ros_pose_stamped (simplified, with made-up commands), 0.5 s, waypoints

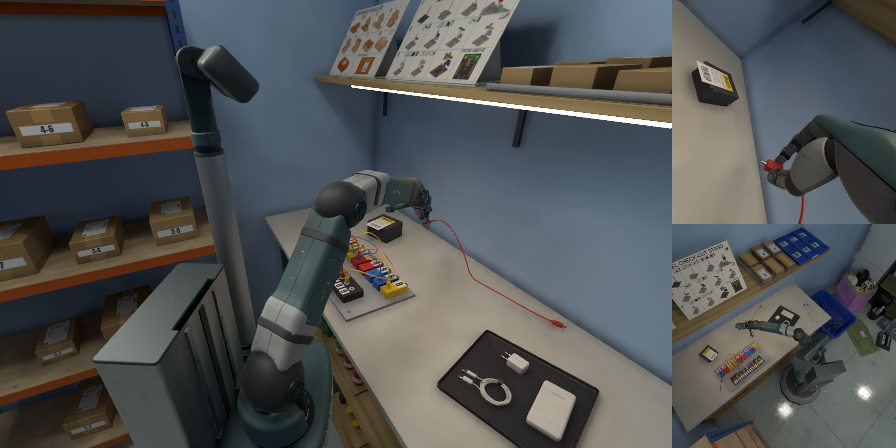R 441 637 236, 34 18 -92, 25 93 27, 2, tips 16 34 124, 17 57 125, 7 44 63. Base. Camera 219 -406 742, -8 89 -45, 100 7 -3
pose: {position: {x: 0.4412, y: 0.6368, z: 0.2361}, orientation: {x: 0.148, y: 0.969, z: 0.115, w: 0.158}}
gripper: {position: 0.0015}
thumb: {thumb_x: 0.0161, thumb_y: 0.0340, thumb_z: 0.1240}
index: {index_x: 0.0170, index_y: 0.0566, index_z: 0.1253}
middle: {middle_x: 0.0065, middle_y: 0.0445, middle_z: 0.0631}
base: {forward: 0.0000, left: 0.0000, turn_left: 0.000}

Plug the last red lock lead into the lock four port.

pose: {position: {x: 0.2395, y: 0.6358, z: 0.2095}, orientation: {x: -0.095, y: 0.941, z: 0.168, w: 0.277}}
gripper: {position: 0.0000}
thumb: {thumb_x: 0.0175, thumb_y: 0.0490, thumb_z: 0.1190}
index: {index_x: 0.0190, index_y: 0.0417, index_z: 0.1192}
middle: {middle_x: 0.0065, middle_y: 0.0446, middle_z: 0.0631}
